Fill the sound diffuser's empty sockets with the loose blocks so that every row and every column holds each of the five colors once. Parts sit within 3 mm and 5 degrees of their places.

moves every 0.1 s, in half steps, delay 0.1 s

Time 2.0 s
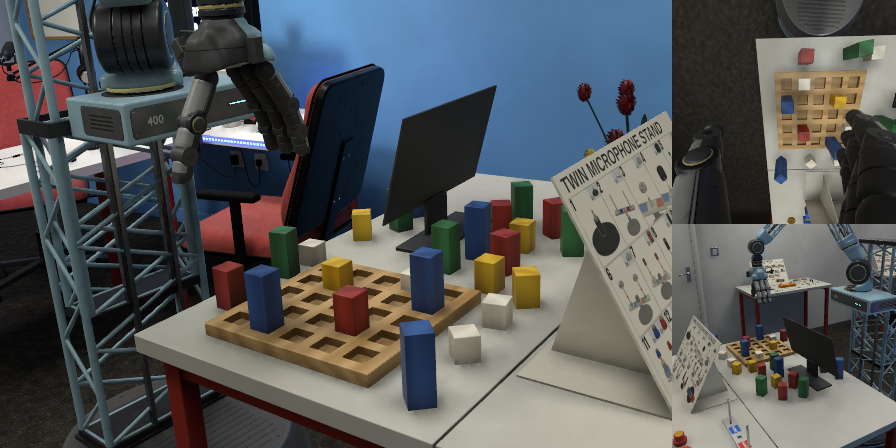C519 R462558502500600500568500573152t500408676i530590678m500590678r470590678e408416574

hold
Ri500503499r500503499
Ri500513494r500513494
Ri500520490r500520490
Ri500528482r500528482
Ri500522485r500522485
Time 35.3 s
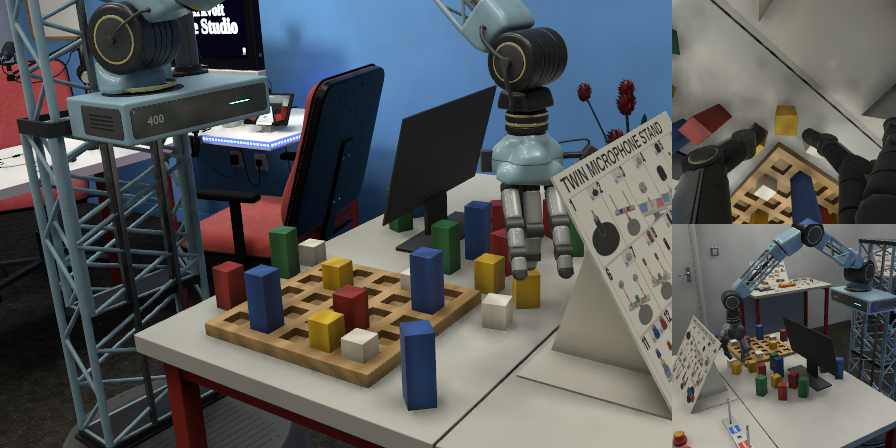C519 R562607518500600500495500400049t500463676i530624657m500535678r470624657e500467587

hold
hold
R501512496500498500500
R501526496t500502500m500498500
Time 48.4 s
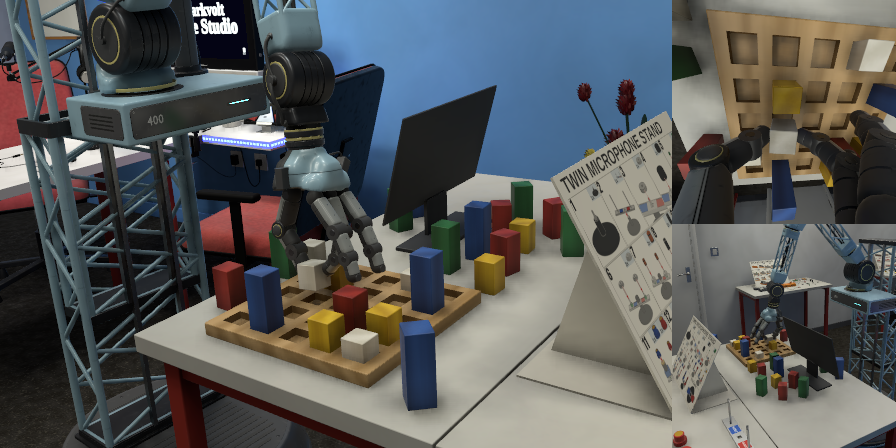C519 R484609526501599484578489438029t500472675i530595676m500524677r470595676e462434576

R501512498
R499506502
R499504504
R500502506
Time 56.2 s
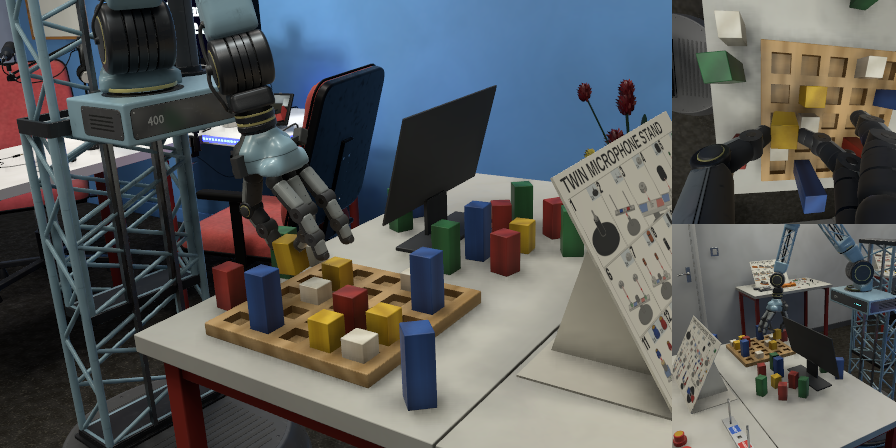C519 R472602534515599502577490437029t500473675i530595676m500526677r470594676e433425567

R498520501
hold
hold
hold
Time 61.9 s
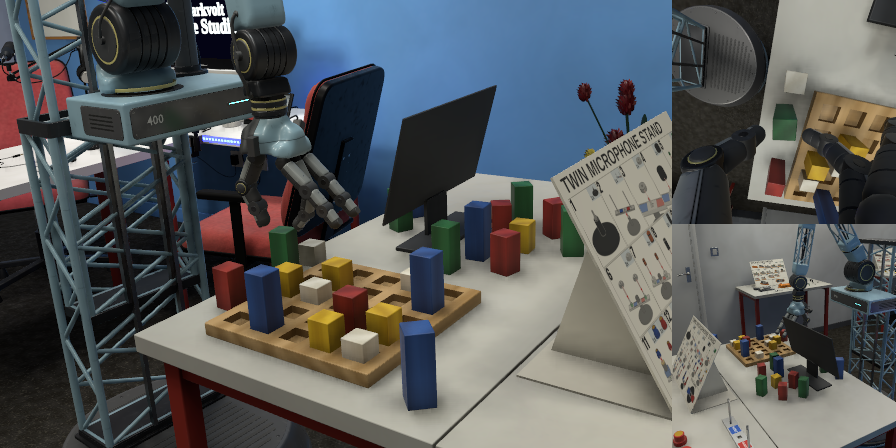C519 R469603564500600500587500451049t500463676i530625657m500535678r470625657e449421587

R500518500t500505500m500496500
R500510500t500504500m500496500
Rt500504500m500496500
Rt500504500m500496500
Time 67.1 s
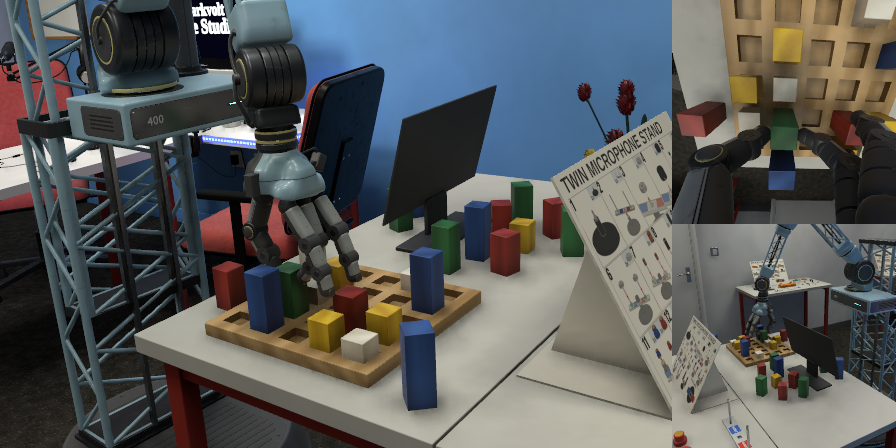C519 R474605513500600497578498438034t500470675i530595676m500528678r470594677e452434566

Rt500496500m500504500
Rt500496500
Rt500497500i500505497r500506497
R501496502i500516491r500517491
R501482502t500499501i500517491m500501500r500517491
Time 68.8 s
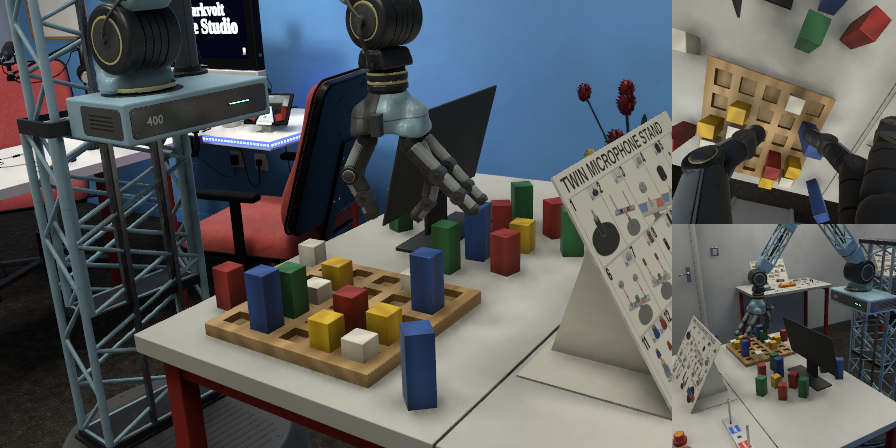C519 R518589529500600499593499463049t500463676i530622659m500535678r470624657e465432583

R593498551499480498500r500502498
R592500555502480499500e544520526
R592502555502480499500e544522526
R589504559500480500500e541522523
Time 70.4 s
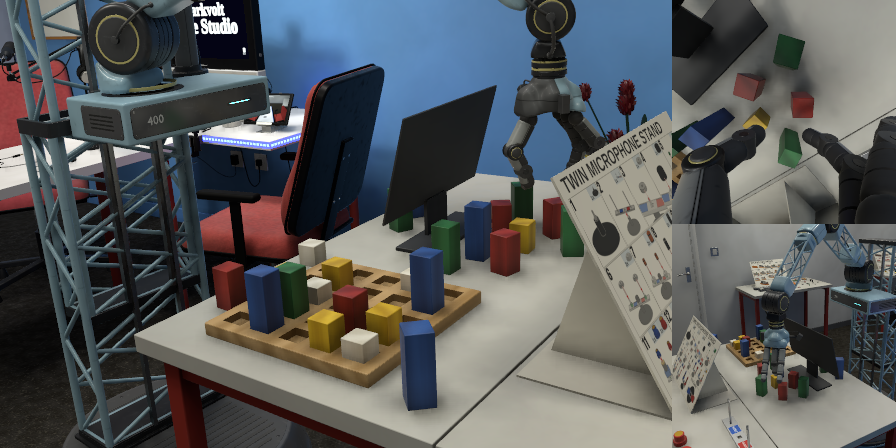C519 R589598585499600500598501521049t500463676i530622659m500535678r470623659e501457606

R517526522
R507516508
hold
hold
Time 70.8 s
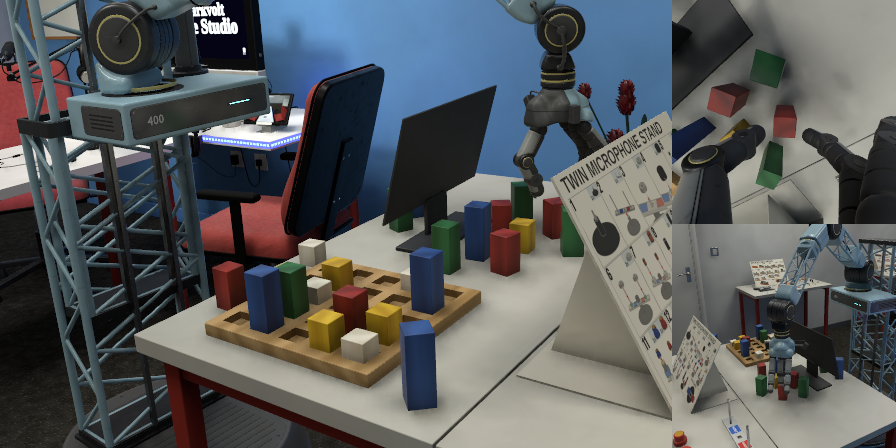C519 R594603591499600500597501525049t500463676i530622659m500535678r470623659e505462609

hold
R499512498
R499526498502500499500t500502500i500502498m500498500r500502498
R500532500t500505500m500495500
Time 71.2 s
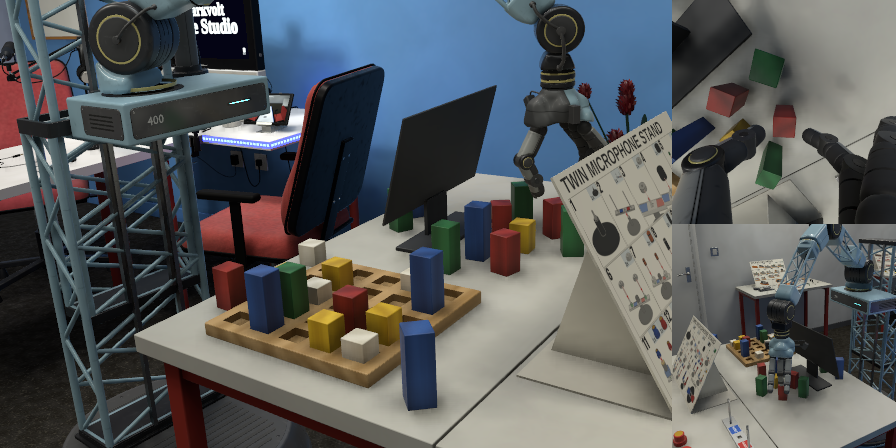C519 R594604591500600500597500525049t500463676i530622659m500535678r470623659e505462609

R500528500
R501516502t500505500i500503497m500495500
R500508500t500505500m500495500
R500504500t500505500m500495500
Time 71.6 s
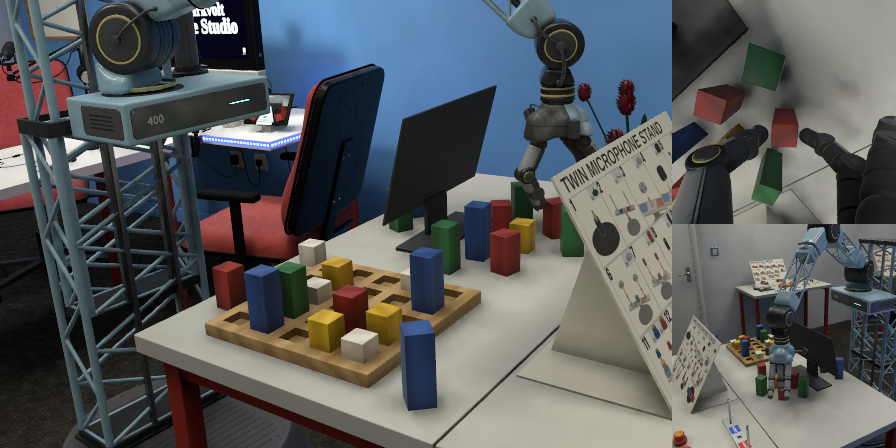C519 R594609591500600500597500525040t500467676i530621660m500531678r470622660e507466608

Rt500505500m500495500
Rt500505500m500499500
R499496498t500508497i500502498m500488496r500501499
R498480499t500516494i500499501m500475490r500498502
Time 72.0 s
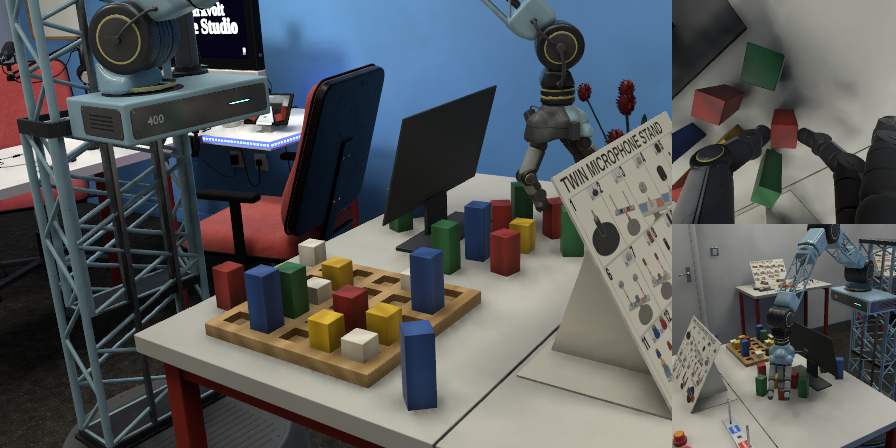C519 R594610591500600500597500525033t500471676i530621661m500527678r470622660e507466608

R493460496500498500500t500522491i500495504m500464484r500494505
R473440487502492499500i500493505m500466485r500492506
R452428473502486499500t500521492i500492506m500465485r500491507
R438424456503482497500i500492506r500493505
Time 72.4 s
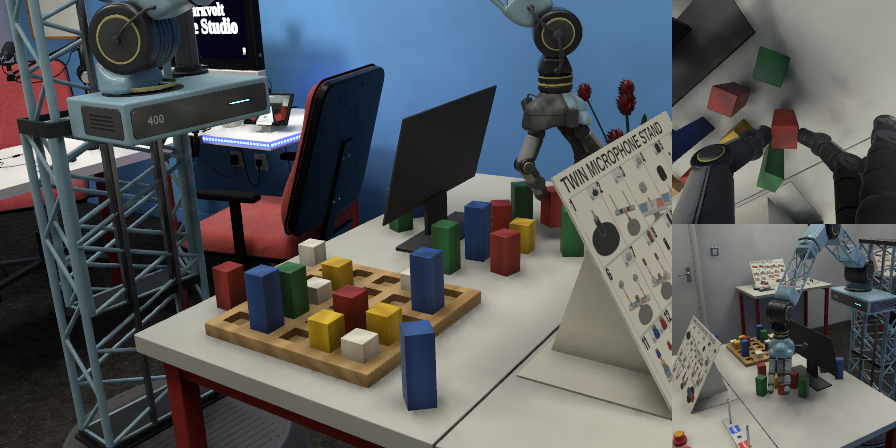C519 R592603589500600501596499527029t500473675i530616665m500526677r470617664e503460607

R432426448506480498500i500492505r500493505
R429432440506480500500i500495503r500496503
R432436435504480501500
R433440431504478499500i500496502
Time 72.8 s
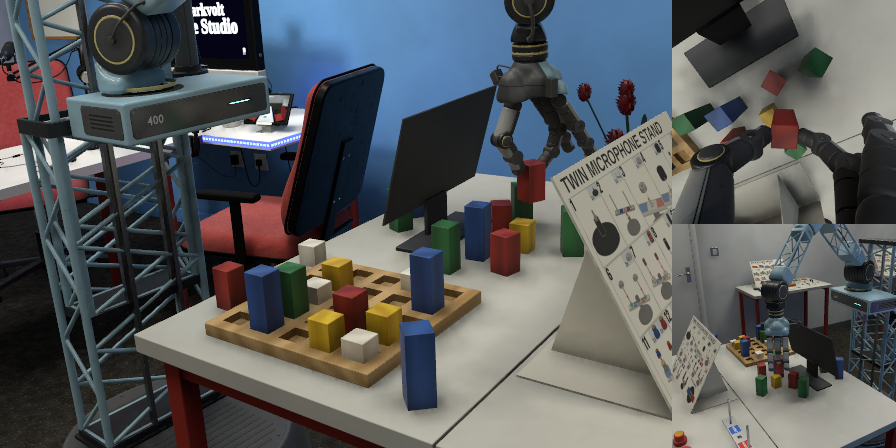C519 R578587579502600504591497541029t500473675i530606671m500526677r470609670e489445598

R435444426506478500500
R434448420506478500500i500495503
R436452419506478500500i500495502
R434454422506478500500
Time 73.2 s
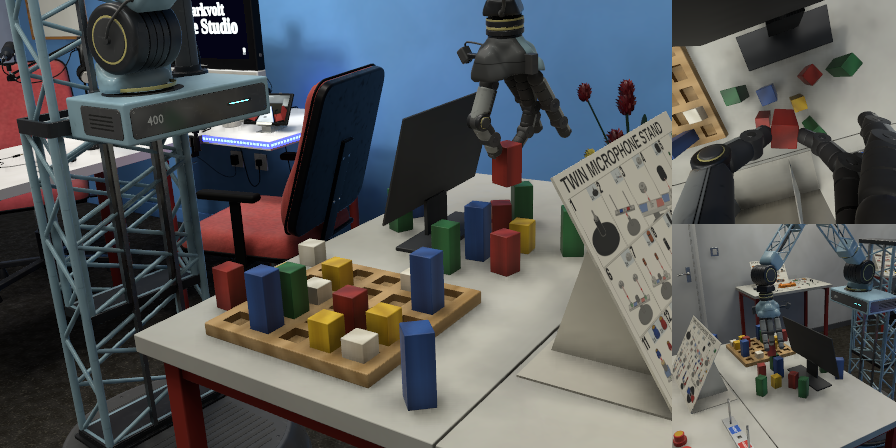C519 R564575563502600507583494555029t500473675i530603673m500526677r470608670e474436588

R434458420506478500500
R430460421504478501500i500496502e449484470
R426462422505478503500e451486471
R421466428505478503500e449486472
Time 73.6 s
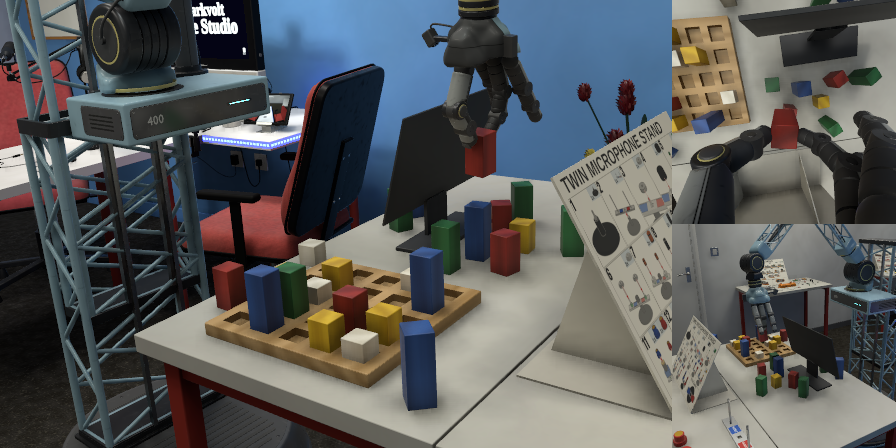C519 R550565546501599512572491568029t500473675i530598675m500526677r470608671e462432580

R416470431504480501500e448484474
R407478443504488501500
R402482455
R395494471
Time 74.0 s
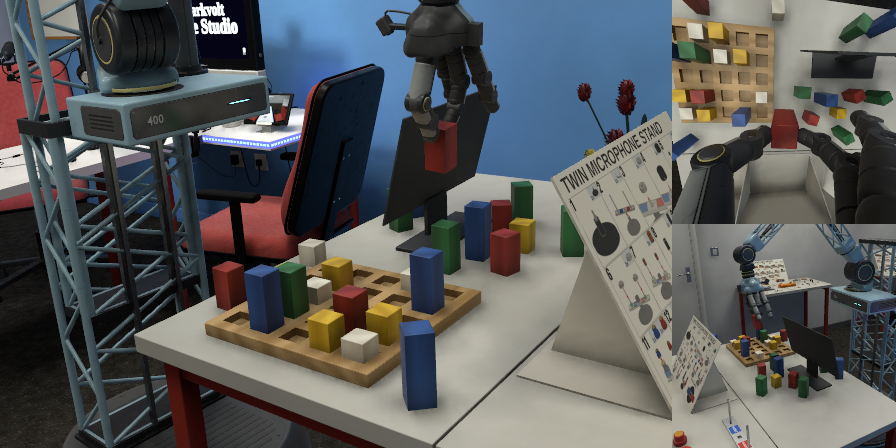C519 R532559532500599515562489577029t500473675i530595676m500526677r470608671e450428574

R392506487
R393518506
R397530519
R402544530
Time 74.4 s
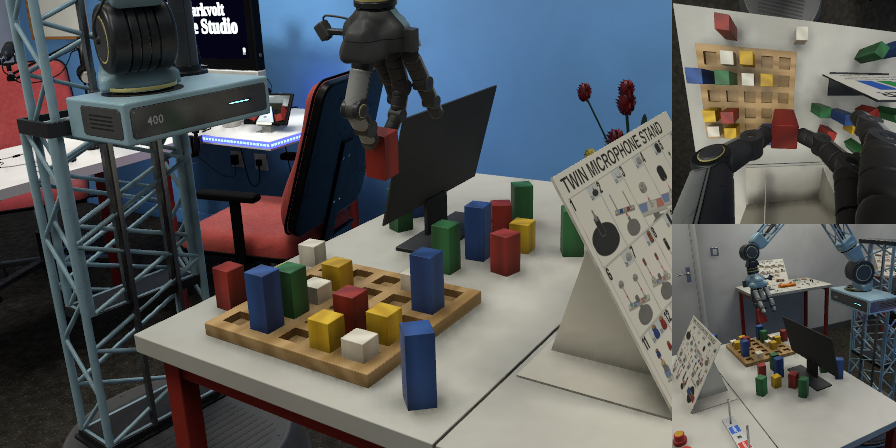C519 R509560528500599515562488577029t500473675i530595676m500526677r470608671e438421576

R410556534
R423568536
R434578537
R447590533
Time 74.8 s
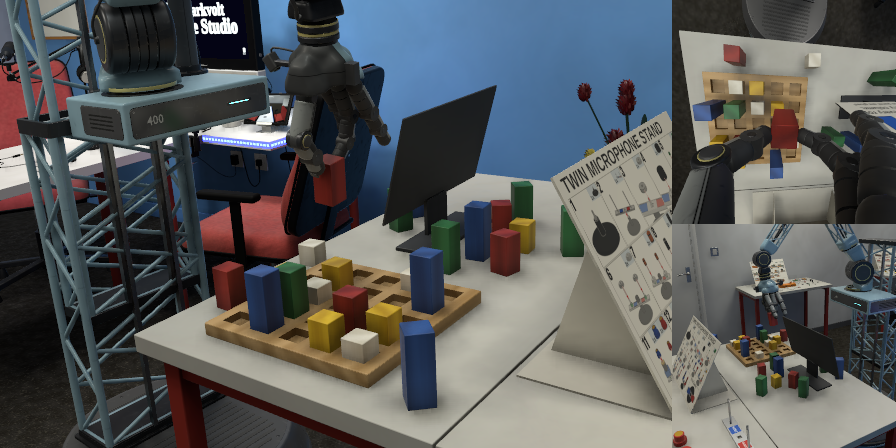C519 R489572535499599515562488577029t500473675i530595676m500526677r470608671e431419578

R461596524
R477596515
R488588510
R493566504
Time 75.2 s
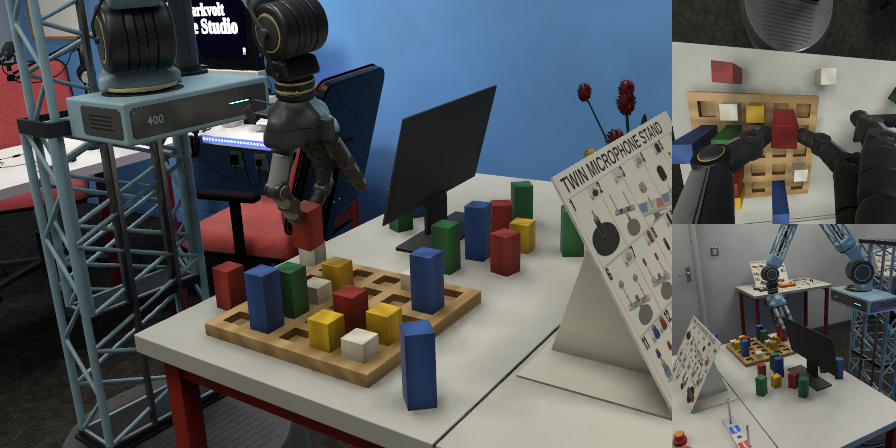C519 R480592541499599516563488577029t500473675i530595676m500526677r470608671e435425569

R496542501
R500520500
hold
hold
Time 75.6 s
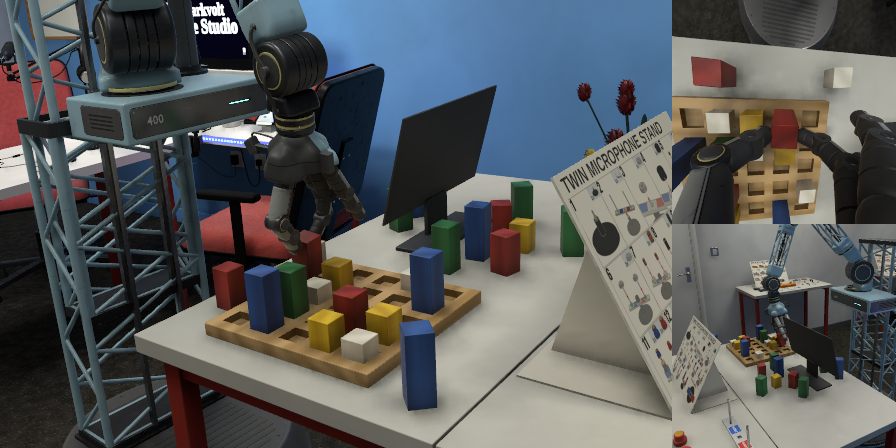C519 R480603541499599516563489577029t500473675i530595676m500526677r470608671e439431562

hold
R502500501499500498500
R507502502
R504506501
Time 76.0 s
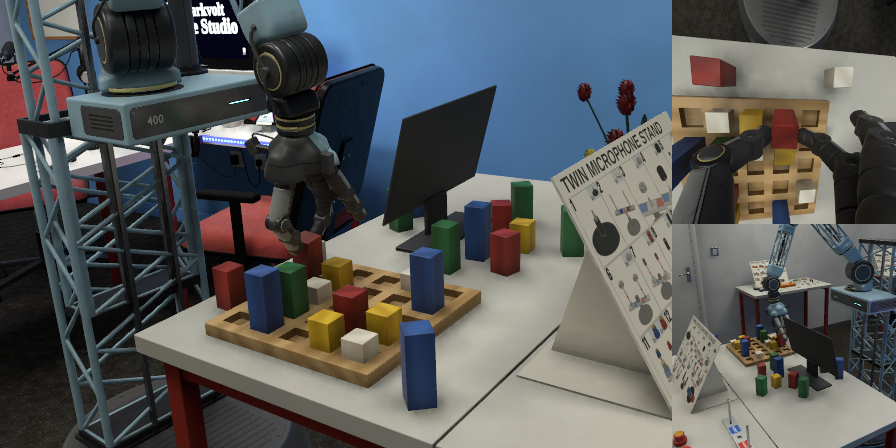C519 R480603541499599515562488577029t500473675i530595676m500526677r470608671e439431562

R502508499
R499506498
R501504496
R500502494
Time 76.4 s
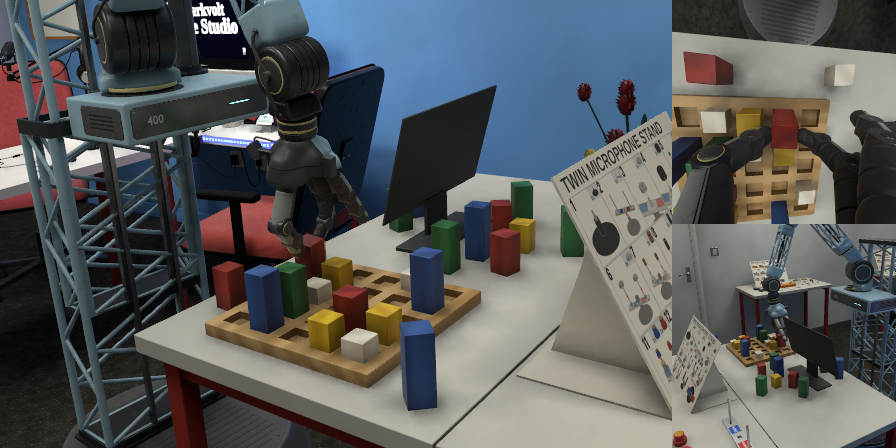C519 R481604541500599515562488577029t500473675i530595676m500526677r470608671e440432561

R500502492499500498500
R499504498493500498500
R498506507487500498500
R500510513485500498500
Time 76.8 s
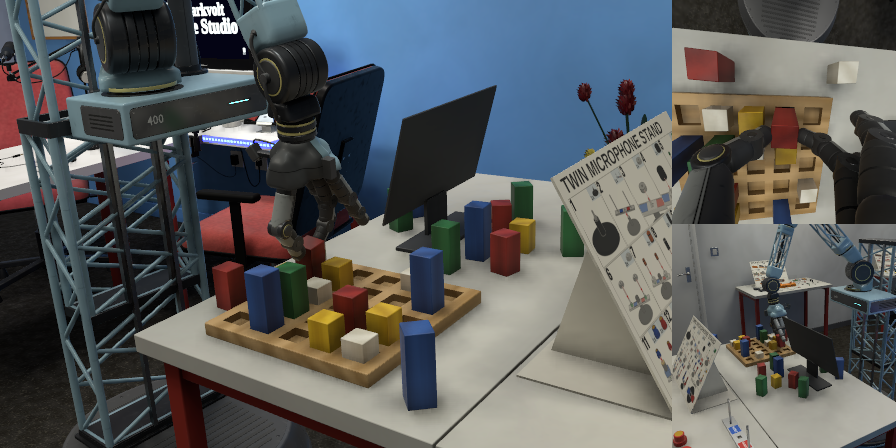C519 R481605540501599514562489577029t500473675i530595676m500526677r470608671e440432561

R500510513485502498500
R499508511485500500500
R499504511489500499500
R500502506494500500500
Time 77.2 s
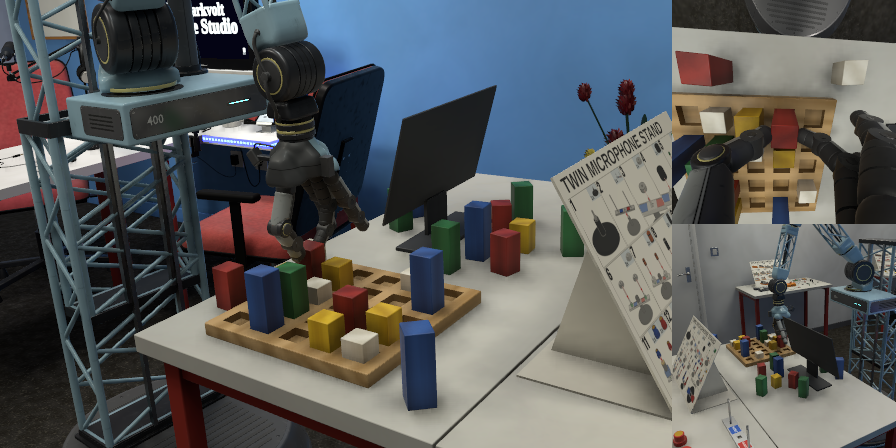C519 R480607543502600503563496578029t500473675i530595676m500526677r470608671e446430568

hold
hold
hold
Rt500511496m500482494
